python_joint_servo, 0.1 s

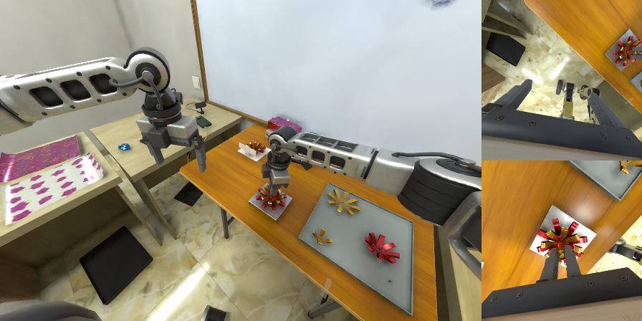R joints 78 7 -93 65 -99 81 -48, 501 -1 76, 0 0 -100, -95 -31 0, 14. L joints 98 61 -86 117 -81 98 -123, 382 243 254, 0 0 -100, 0 -100 0, 110. Torso joints 361. Base. Camera 122 20 523, 74 18 -65, 24 -97 0
right.servo_j([1.367, 0.115, -1.629, 1.142, -1.721, 1.415, -0.840])
right.gripper.move(0.014)
left.servo_j([1.706, 1.058, -1.492, 2.046, -1.421, 1.714, -2.139])
left.gripper.move(0.110)
torso.move(0.361)
base.move(0.000, 0.000, 0.000)

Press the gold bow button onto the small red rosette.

right.servo_j([1.357, 0.112, -1.634, 1.132, -1.727, 1.404, -0.844])
right.gripper.move(0.000)
